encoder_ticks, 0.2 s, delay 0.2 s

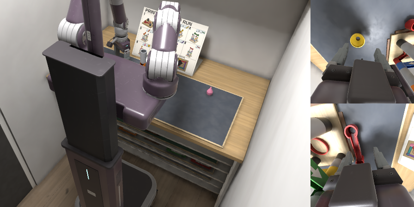R joints -20 59 33 64 -1 25 -70, 471 -37 72, 0 -1 -100, 100 2 0, 65. L joints 4 39 44 79 1 18 -28, 436 212 119, -1 -1 -100, -40 -92 1, 80. Torso joints 843. Base. Camera -679 -491 1111, 64 27 -72, 45 -89 6
1815,2720,2419,2774,2039,2330,1252,65,2090,2497,2553,2944,2059,2252,1731,80,843,0,0,2048

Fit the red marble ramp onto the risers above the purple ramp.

1815,2720,2420,2774,2039,2330,1252,65,2121,2609,2548,2862,2042,2221,1710,80,843,0,0,2048
